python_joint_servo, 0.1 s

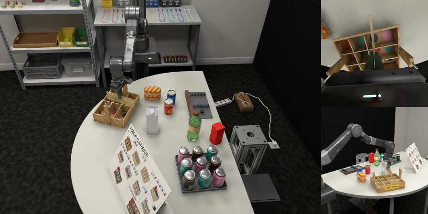R joints 10 64 44 1 72 -68, 732 -176 166, -1 1 -100, 85 -53 -1, 3. Torso joints 478. Base. Camera 2029 -117 1184, -75 11 -65, 13 99 2
arm.servo_j([0.166, 1.119, 0.766, 0.012, 1.265, -1.184])
arm.gripper.move(0.003)
torso.move(0.478)
base.move(0.000, 0.000, 0.000)

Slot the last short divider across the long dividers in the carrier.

arm.servo_j([0.219, 1.182, 0.679, -0.001, 1.285, -1.324])
arm.gripper.move(0.000)
